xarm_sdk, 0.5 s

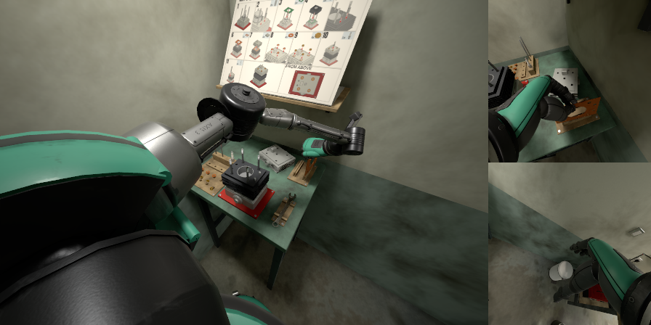R 378 -440 403, 0 0 -100, 100 0 0, 96, tips 15 -12 123, 21 106 124, 4 106 125, -13 107 122, -28 104 102. L 643 238 128, 49 8 -87, 16 -99 0, 0, tips 15 -42 123, 24 -52 125, 7 -52 125, -10 -42 56, -22 -42 51. Base. Head 45 39. Camera 86 60 554, 51 54 -66, 70 -71 -4
right.set_servo_cartesian([377.8, -440.4, 403.2, -180.0, 0.0, 90.0])
right.set_gripper_position(850)
right.move_thumb(14.9, -12.0, 123.1)
right.move_index(21.1, 105.6, 124.2)
right.move_middle(3.9, 106.3, 125.3)
right.move_ring(-12.6, 106.7, 121.6)
right.move_little(-28.2, 104.4, 102.2)
left.set_servo_cartesian([642.5, 237.9, 127.6, -179.7, -29.6, 9.3])
left.set_gripper_position(0)
left.move_thumb(14.6, -42.4, 123.4)
left.move_index(23.7, -51.7, 125.4)
left.move_middle(6.7, -52.5, 124.7)
left.move_ring(-10.1, -42.0, 56.4)
left.move_little(-21.9, -41.7, 51.3)
base.move(0.0, 0.0, 0.0)
head.move(44.8, 39.4)

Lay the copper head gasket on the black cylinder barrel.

right.set_servo_cartesian([377.6, -440.4, 403.3, -180.0, 0.0, 90.0])
left.set_servo_cartesian([607.2, 236.3, 156.2, -177.3, -28.7, 2.4])
left.move_thumb(21.7, -83.4, 95.7)
left.move_index(17.1, -27.8, 112.4)
left.move_middle(4.2, -32.1, 111.3)
left.move_ring(-10.6, -42.4, 55.9)
left.move_little(-21.3, -40.9, 51.9)
base.move(0.1, 0.0, 0.0)
head.move(44.8, 39.3)
